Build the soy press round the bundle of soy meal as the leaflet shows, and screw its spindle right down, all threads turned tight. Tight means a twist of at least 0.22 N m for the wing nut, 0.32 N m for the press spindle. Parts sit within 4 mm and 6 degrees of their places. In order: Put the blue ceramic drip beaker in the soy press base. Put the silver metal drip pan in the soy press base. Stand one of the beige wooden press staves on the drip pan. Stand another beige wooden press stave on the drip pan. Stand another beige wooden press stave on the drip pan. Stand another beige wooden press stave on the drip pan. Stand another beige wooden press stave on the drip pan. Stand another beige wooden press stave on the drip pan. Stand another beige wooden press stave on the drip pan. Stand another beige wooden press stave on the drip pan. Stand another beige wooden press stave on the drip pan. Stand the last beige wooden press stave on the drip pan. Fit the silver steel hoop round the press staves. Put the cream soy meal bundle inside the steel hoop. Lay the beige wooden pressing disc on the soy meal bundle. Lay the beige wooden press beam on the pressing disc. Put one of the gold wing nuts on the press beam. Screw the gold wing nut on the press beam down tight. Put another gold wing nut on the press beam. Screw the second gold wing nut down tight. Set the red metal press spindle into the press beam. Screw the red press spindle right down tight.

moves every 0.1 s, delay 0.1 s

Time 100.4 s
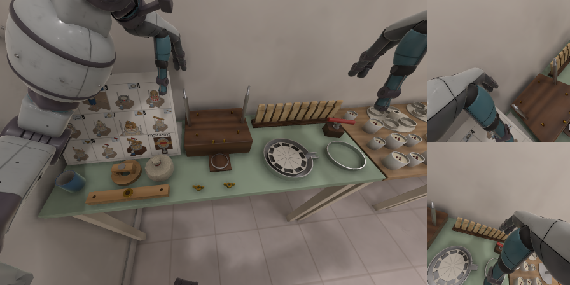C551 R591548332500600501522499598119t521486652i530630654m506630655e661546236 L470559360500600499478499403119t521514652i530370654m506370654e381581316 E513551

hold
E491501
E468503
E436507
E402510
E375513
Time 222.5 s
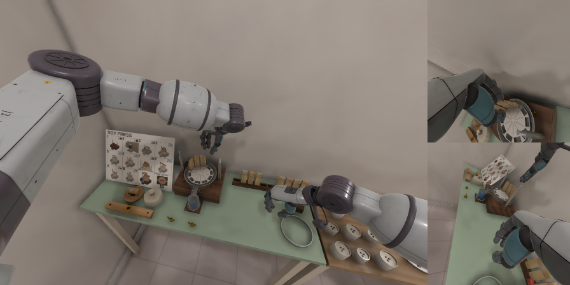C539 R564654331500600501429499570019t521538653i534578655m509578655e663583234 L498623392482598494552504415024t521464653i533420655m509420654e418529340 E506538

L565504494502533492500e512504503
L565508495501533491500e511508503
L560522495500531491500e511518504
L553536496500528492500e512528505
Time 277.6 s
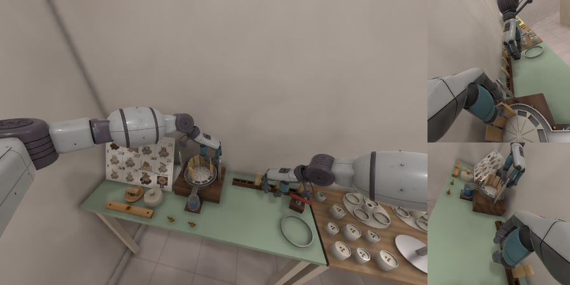C539 R566654354500600500429500570019t521538653i534578654m509578654e659548265 L497641389502600500401502486002t522456653i533433655m510432654e381561324 E506538

L500506499
L500505500
L500504501
L500505500
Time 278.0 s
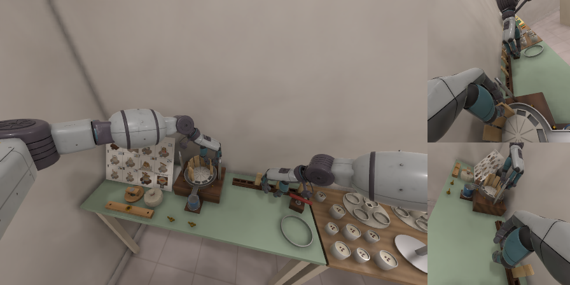C539 R566654354500600500429500570019t521538653i534578654m509578654e659548266 L497643389502600500401502486002t522456653i533433655m510432654e381562324 E506538

L500505500
L500505500
hold
hold
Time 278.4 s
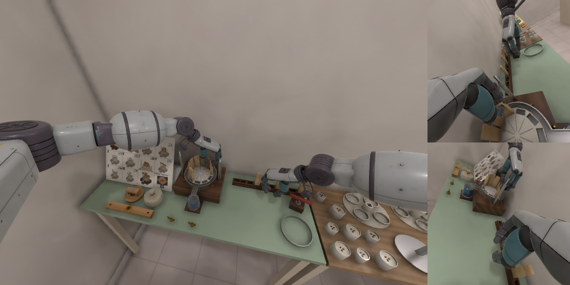C539 R566654354500600500429500570019t521538653i534578654m509578654e659548266 L497645389502600500401502486002t522456653i533434655m510432654e381563324 E506538

Lt503483494i499509497m498509496
Lt501493498i500504499m499504499
Lt500501500i499500500m501500500
Li499499500m501499500
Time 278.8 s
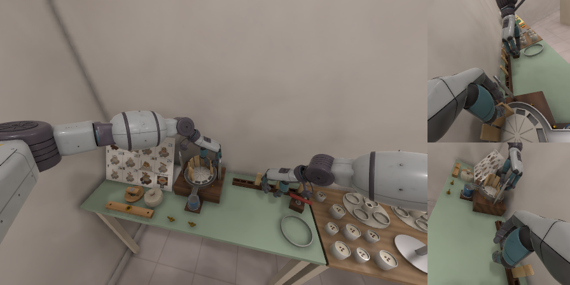C539 R566654354500600500429500570019t521538653i534578654m509578654e659548266 L497645389502600500401502486003t522456653i534433655m509432654e381563324 E506538

hold
L500501500t500500499i500499500m500499500
Lt500502500i500498500m500497500
Lt500506500i500490501m500491500
Lt500507500i500490499m500489500
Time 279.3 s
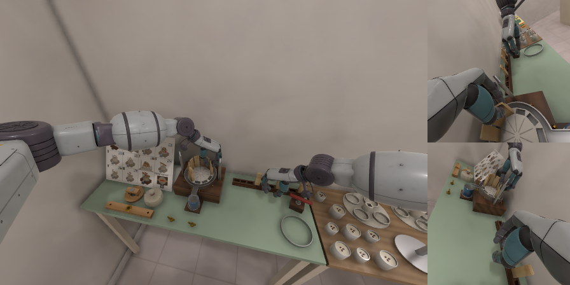C539 R566654354500600500429500570019t521538653i534578654m509578654e659548266 L497645389502600500401502486007t522459652i533431655m510431654e381563324 E506538

Lt500504500i500493499m499491500
Rt500499500i500501500m500501500 L500499500t500500501i500498499m499498500
R500494502500502500500t500497500i500503500m500502500 L500492500t500498500
R499487506500505500500 L499483500t500498500
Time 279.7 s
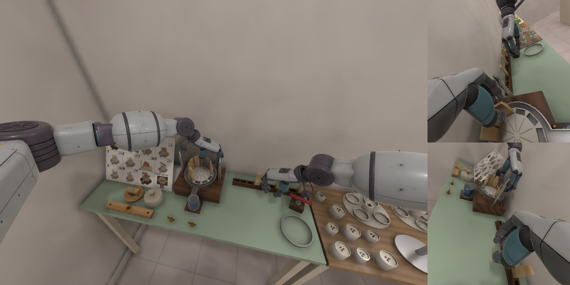C539 R566654354500600500429500570019t521538653i534578654m509578654e659548266 L497645389502600500401502486023t522464653i533422654m509420654e381563324 E506538

R497483516500514500500e500508499 L490472500500498500500m500501501e489483495
R496486525500524500500e497517504 L477466499500495500500e479479488
R495490531501530500500e493518512 L459465500500492500500e468479479
R494493534502532500500e488517520 L445470500500490500500e461482471
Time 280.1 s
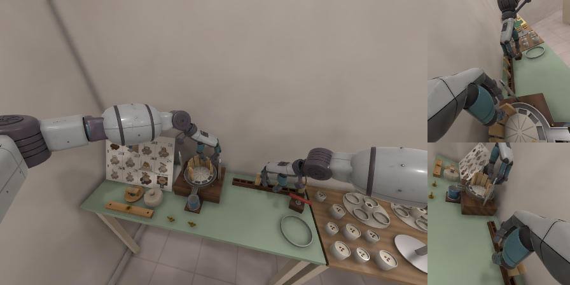C539 R565648360500600500444500583024t521535653i534580654m509580654e658551266 L492635389502600501402502482020t522462653i533422654m509422655e376557321 E506538

R493498535502533500500e484518526 L437476501499489500500e459486466
R493501536502533499500e480518531 L435479501499488501500e461488464
R494505535502532499500e476518534 L434483501499488501500e464490462
R495509533502530499500e473518535 L435484501499488501500e467491462
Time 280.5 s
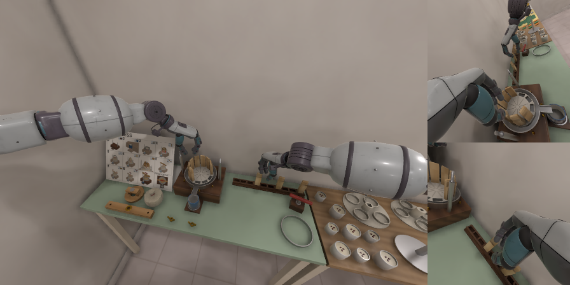C539 R563646375499600501488499599024t521535653i534581654m509580654e652558276 L467623389501600501406501467020t522462653i533422654m509422655e360550307 E506538

R496514524502523499500e477516528 L435490501499488501500e470494462
R497517514502513498500 L437496500499488501500e474497464
R499513506501506498500 L453505500500491501500e483500474
L473511500500495501500
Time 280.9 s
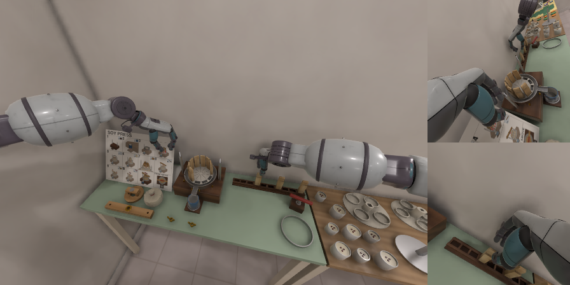C539 R562651385500600503521497598024t521535653i534581654m509580654e643564287 L440619389500600500413500450020t522462653i533422654m509422655e347548291 E506538

L490512500
R501503499500500500500
L501501501500500500500
hold
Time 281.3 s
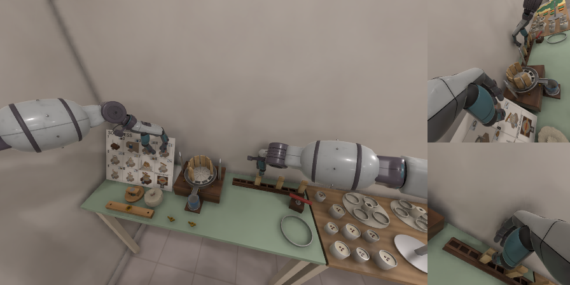C539 R561653386501600503523497597024t521535653i534581654m509580654e642565289 L432623389500600500415500447020t522462653i533422654m509422655e344549288 E506538

hold
hold
L500500500
hold
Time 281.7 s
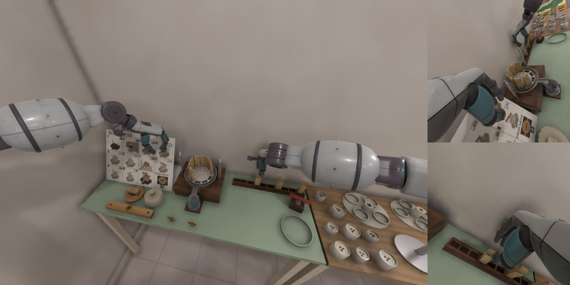C539 R561653386501600503523497597024t521535653i534581654m509580654e642565289 L432623390500600500416500446020t522462653i533422654m509422655e344549288 E506538

hold
R500506500
R500513500t500501500i500499500m500499500
R499518500t500505500i500496500m500496500
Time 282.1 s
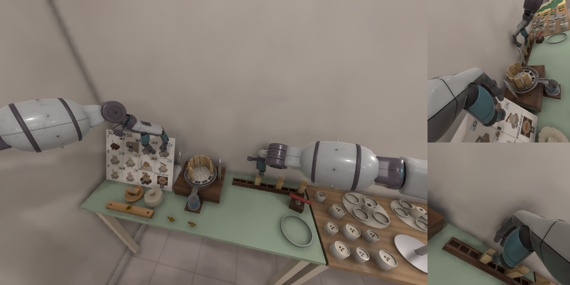C539 R561655386501600503523497597024t521535653i534581654m509580654e642566289 L432623390500600500416500447020t522462653i533422654m509422655e344549288 E506538

R499517500i500495500m500495500
R500512500t500505500i500495500m500495500
R500505500t500504500i500495500m500495500
Rt500504500i500495500m500495500
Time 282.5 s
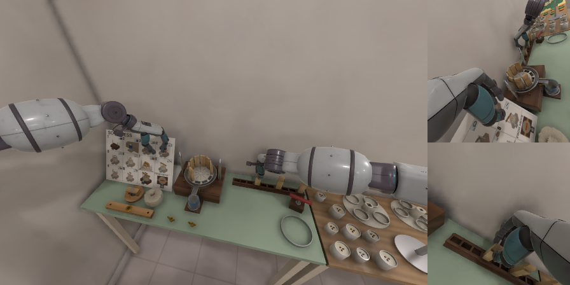C539 R561661386501600503523497597014t521541653i534575655m509574654e641570289 L432623389500600500416500447020t522462653i533422654m509422655e344549288 E506538

Rt500504500i500495500m500495500
Rt500504500i500495500m500495500
Rt500502500i500495500m500495500
Rt500503499i499499499m499499499
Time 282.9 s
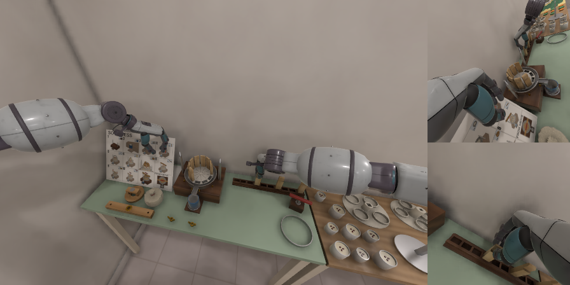C539 R561661386501600503523497597005t521544654i534570655m510569655e641570289 L432623390500600500416500446020t522462653i533422654m509422655e344549288 E506538

Rt501511496i499496498m499496497
Rt502520493i498493497m499493496
R500494500t502521492i498491496m499491495
R500485500t502520493i498490496m499490495
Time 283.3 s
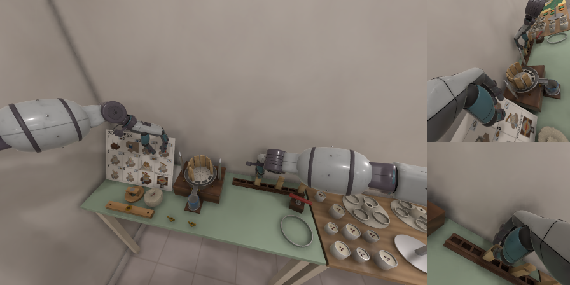C539 R561661386501600503523497597003t521546653i534569654m509569654e641570289 L432623390500600500416500447020t522462653i533422654m509422655e344549288 E506538

R494472500500497500500e504485501
R486461499500492500500e504479502
R476454498500487500500e502476503
R468450497500483500500e500474505
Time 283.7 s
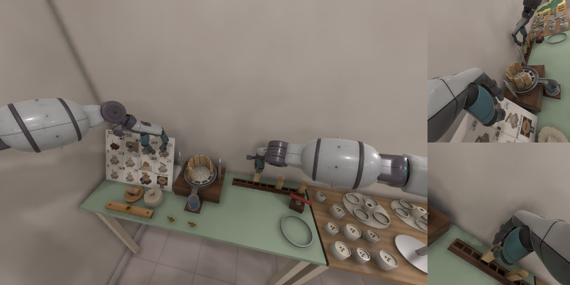C539 R557647385501600504515496599002t521546653i534569654m509569654e642564289 L432623389500600500416500447020t522462653i533422654m509422655e344549287 E506538

R461451496499480500500e497474508
R459454496499478500500e494476510
R458454497499477501500e492475511
R457455496499477501500e490475513
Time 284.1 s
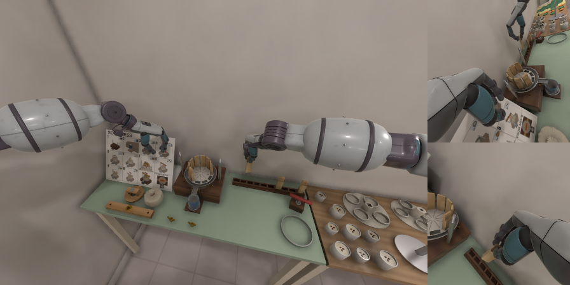C539 R541627384500600504485496599002t521546653i534569654m509569654e641554292 L432623389500600500416500447020t522462653i533422654m509422655e344549288 E506538

R456455496500476501500e488475514
R456454496500476501500e485475515
R456454497499476501500e483476516
R456456496499476501500e480478517
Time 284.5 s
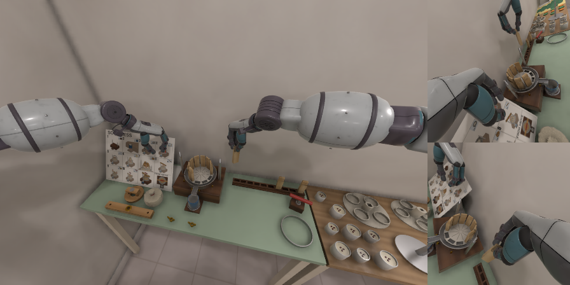C539 R523608382499600504453496588002t521546653i534569654m509569654e636543297 L432622389500600500416500447020t522462653i533422654m509422655e344549287 E506538

R453461496500475501500e476482520
R449468496500473501500
R452496496499475501500
R460525497499479501500
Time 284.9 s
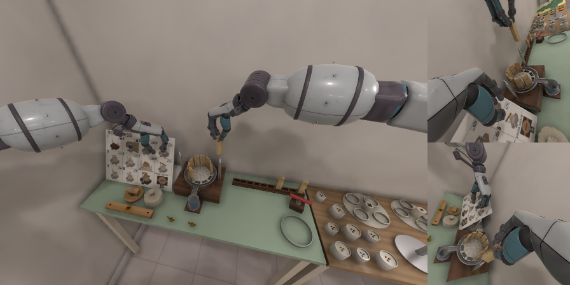C539 R502593380498600503424496564002t521546653i534569654m509569654e626535306 L432623389500600500416500447020t522462653i533422654m509422655e344549288 E506538

R474549498500486501500e481529515
R487556500500493501500e489529508
R497552500500497501500e495527503
R501548500e497525501
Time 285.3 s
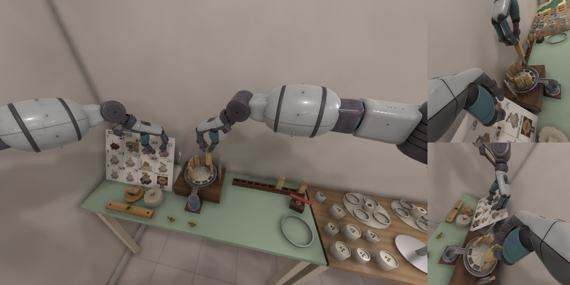C539 R493613379497600502413497550002t521546653i534569654m509569654e618545312 L432623389500600500416500446020t522462653i533422654m509422655e344549287 E506538

R502542502
R501540503
R501535502
R501527502
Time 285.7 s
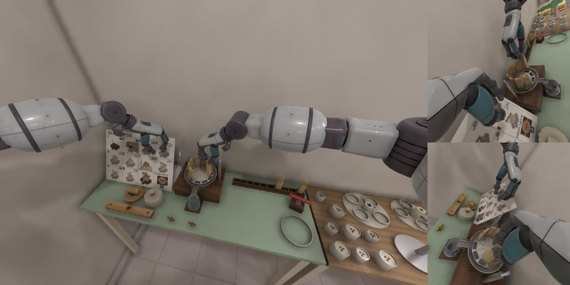C539 R493631380497600502413496549002t521546653i534569654m509569654e616555313 L432623389500600500416500446020t522462653i533422654m509422655e344549288 E506538

R501514501
hold
R500500500
hold
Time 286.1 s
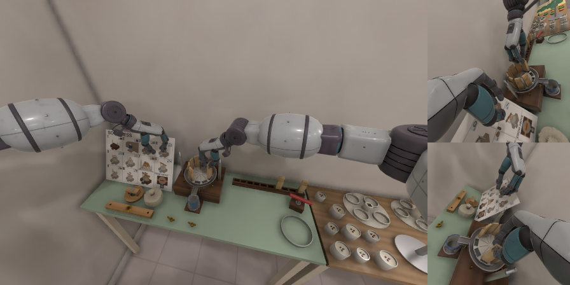C539 R493636380497600502413496550002t521546653i534569654m509569654e616559313 L432623389500600500416500447020t522462653i533422654m509422655e344549287 E506538

R500501500
hold
hold
hold
hold
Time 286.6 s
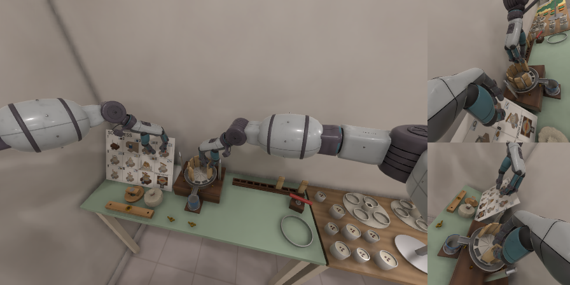C539 R494636380497600502413496550002t521546653i534569654m509569654e616560313 L432623389500600500416500447020t522462653i533422654m509422655e344549288 E506538

R500500501501499499500
R500501502501498499500
R500503501
R500505500e498499502
R500505500
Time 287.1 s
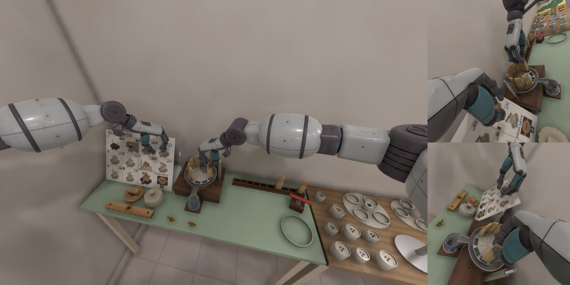C539 R494636381497600503412496548002t521546653i534569654m509569654e616560313 L432623389500600500416500446020t522462653i533422654m509422655e344549288 E506538

R500505500
R500505500
R500505500
R500505500
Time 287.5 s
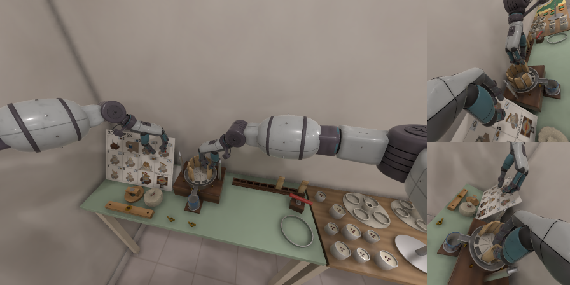C539 R494638381497600503412496548002t521546653i534569654m509569654e615560313 L432622389500600500416500447020t522462653i533422654m509422655e344549287 E506538

R500505500
R500505500
R500505500
R500505500
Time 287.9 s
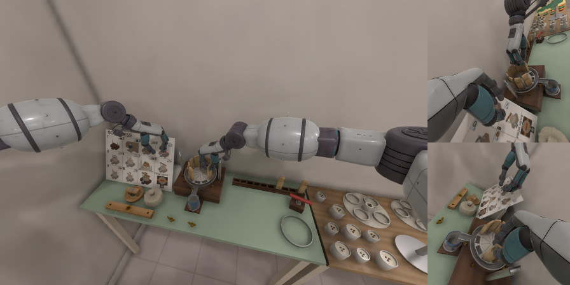C539 R494641381497600503412496548002t521546653i534569654m509569654e615561313 L432623389500600500416500446020t522462653i533422654m509422655e344549287 E506538

R500505500
R500505500
R501504500
hold
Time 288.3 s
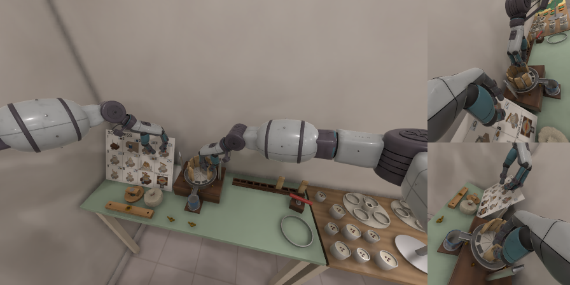C539 R493643381497600503412496548002t521546653i534569654m509569654e615562313 L432623389500600500416500446020t522462653i533422654m509422655e344549287 E506538

hold
hold
R500500500
hold
hold
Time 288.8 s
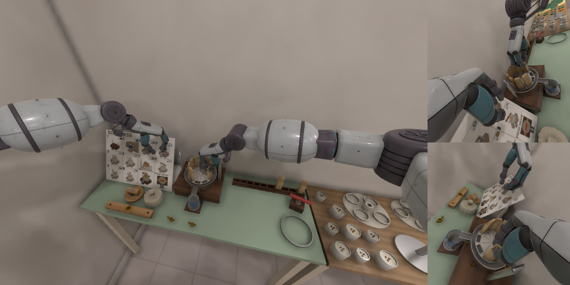C539 R494643381497600503412496548002t521546653i534569654m509569654e615562313 L432623389500600500416500447020t522462653i533422654m509422655e344549287 E506538

hold
Rt502518494i498491497m499491496
Rt501509497i499496498m500496498
Rt500499500i500500499m500499500
Ri500501500m500501500
hold
Rt500500499i500501501m500501500
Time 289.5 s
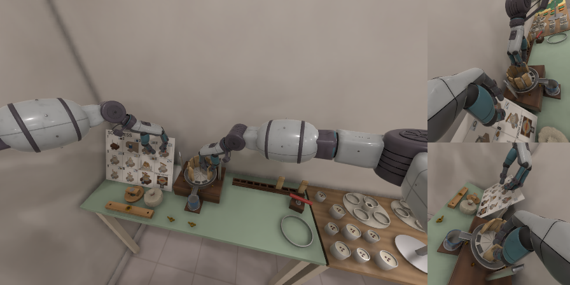C539 R494643381497600503412496548006t521544653i534571654m509570654e615562313 L432623389500600500416500447020t522462653i533422654m509422655e344549287 E506538

Rt500499500i500501500m500502500
Rt500495500i500506500m500506500
Rt500493501m500507500
Rt500496500
Ri500502500
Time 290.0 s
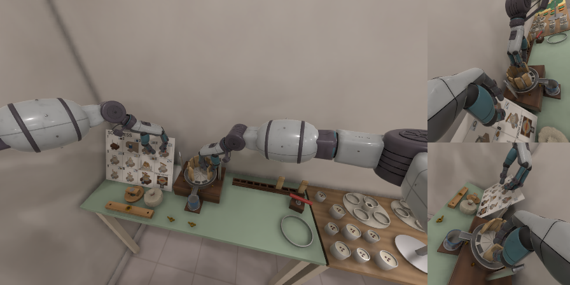C539 R494643381497600503412496548012t521541653i534574654m509574654e615563313 L432623389500600500416500447020t522462653i533422654m509422655e344549287 E506538

R500495500
R500488500
R500476500
R499464500t500500501e503480501
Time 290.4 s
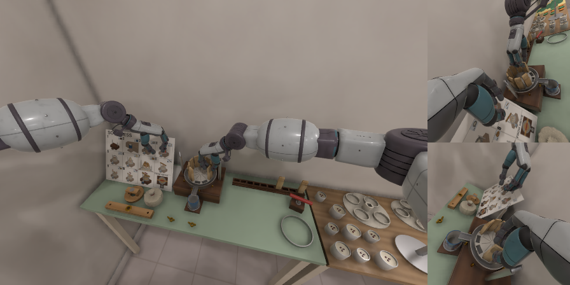C539 R494640381497600503412496548018t521539653i534577654m509578654e615561313 L432623389500600500416500447020t522462653i533422654m509422655e344549287 E506538

R499456501e502475501
R499455501t500499500i500501500m500501500e502475500
R510461500499504499500t500497500i500503500m500503500
R527470499499510499500
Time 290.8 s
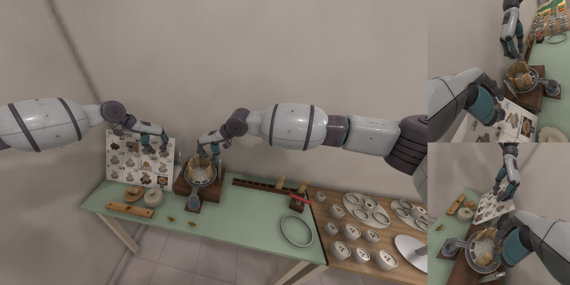C539 R493626381497600503412496548019t521538653i534578654m509578654e617552313 L432622389500600500416500447020t522462653i533422654m509422655e344549288 E506538

R544485499500517500500
R556501499500521501500e538496471
R561513498500523500500e537503469
R560518499500523500500e534508468
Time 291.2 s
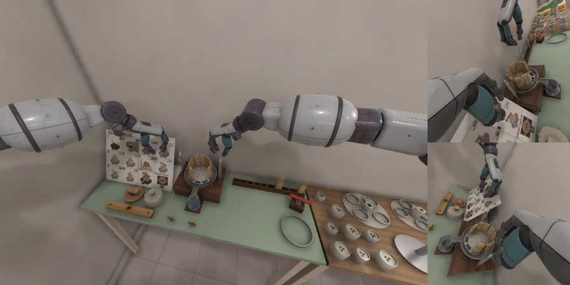C539 R510617381498600503425496566024t521536653i534580654m509581654e629547304 L432623389500600500416500447020t522462653i533422654m509422655e344549288 E506538

R558519500500523500500e531510468
R558522499500523499500e528511469
R558522498500523499500e525512470
R559521499500523499500e523511470
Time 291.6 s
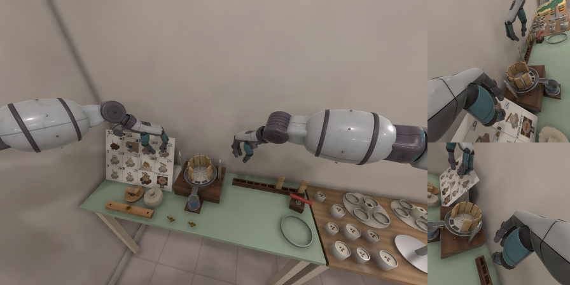C539 R532623380498600503448496585024t521536653i534580654m509581654e642551291 L432623389500600500416500446020t522462653i533422654m509422655e344549287 E506538

R559521499500523500500e520511471
R559523499500523500500e518511472
R558524499500523499500e515511475
R557525499500522499500e512510478
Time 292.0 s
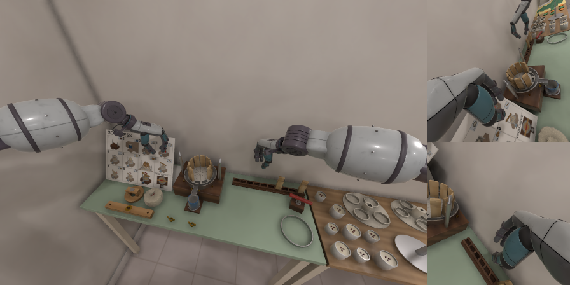C539 R560633380499600504484496599024t521536653i534580654m509581654e651556278 L432622389500600500416500447020t522462653i533422654m509422655e344549287 E506538

R554528499500521499500e510511481
R550532499500520499500e507512485
R537531499500515499500
R521525500500508499500
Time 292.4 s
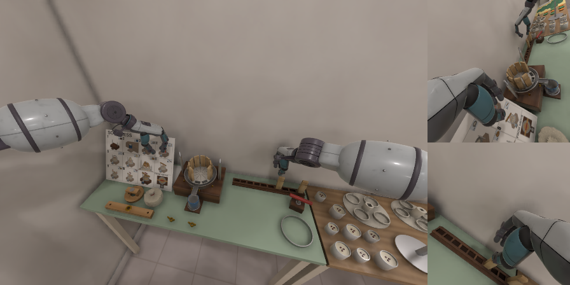C539 R583645379500600503515497599024t521536653i534580654m509581654e656561269 L432623389500600500416500446020t522462653i533422654m509422655e344549287 E506538

R507516500500503499500
R501507501
hold
R499500500
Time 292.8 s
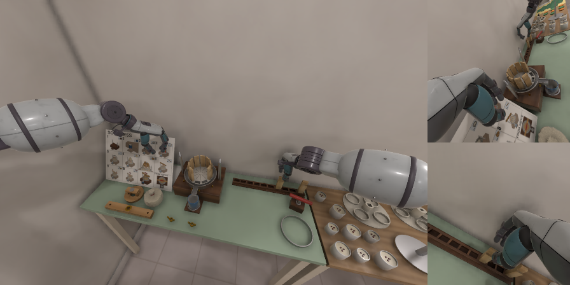C539 R589652379501600503523497597024t521536653i534580654m509581654e656564268 L432622389500600500416500447020t522462653i533422654m509422655e344549287 E506538

hold
hold
hold
R500501500
R500508500
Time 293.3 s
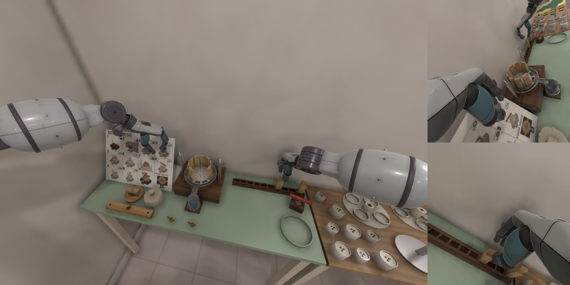C539 R589652379501600503523497597024t521536653i534580654m509581654e656564268 L432622389500600500416500447020t522462653i533422654m509422655e344549287 E506538

R500515500t500503500i500499500m500498500
R500519499t500506500i500496500m500495500
R500517500m500495500
R500511500t500505500i500495500m500495500
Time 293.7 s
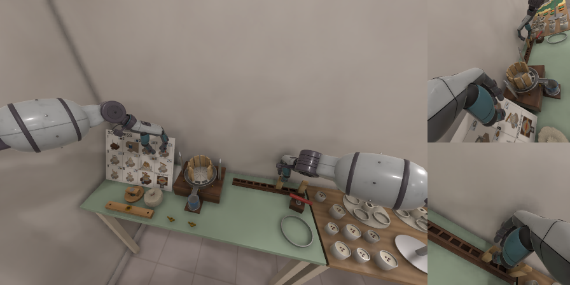C539 R589658379501600503523497597020t521538653i534579654m509579655e655566269 L432623389500600500416500447020t522462653i533422654m509422655e344549287 E506538

Rt500505500i500495500m500495500
Rt500505500i500495500m500495500
Rt500505500i500495500m500495500
Rt500505500i500495500m500495500
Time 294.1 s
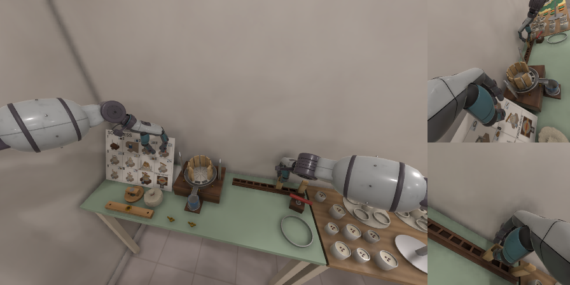C539 R589660379501600503523497597007t521545653i534573655m509572655e655568269 L432622389500600500416500447020t522462653i533422654m509422655e344549287 E506538

Rt500501499i500499499m500499499
Rt501509497i499497499m499496498
Rt502517493i498494497m499493496
R500499500t503522492i498491497m499490496
